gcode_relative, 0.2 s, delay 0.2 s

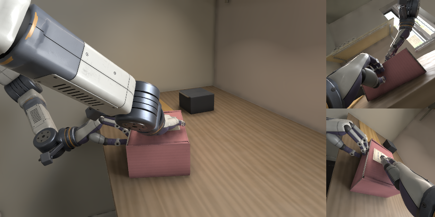R 636 -121 878, 11 18 -98, 44 87 21, 29, tips 56 104 74, 27 143 97, -3 152 104, -18 143 98, -40 123 85. L 566 -13 880, 89 -19 -41, -40 8 -91, 13, tips 15 -32 124, 22 -60 125, 5 -61 125, -13 -62 121, -28 -64 109. Base. Camera 538 -648 1181, 21 92 -33, 97 -23 -4

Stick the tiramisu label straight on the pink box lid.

T1 G91 G1 X-19.2 Y4.8 Z0.0 A0.0 B0.0 C0.0 S13.8
T1 M100 (middle) 1.3 -0.4 -0.7
T1 M100 (ring) -0.1 -0.3 1.1
T2 G91 G1 X0.0 Y0.0 Z0.0 A0.0 B0.0 C0.0 S14.2
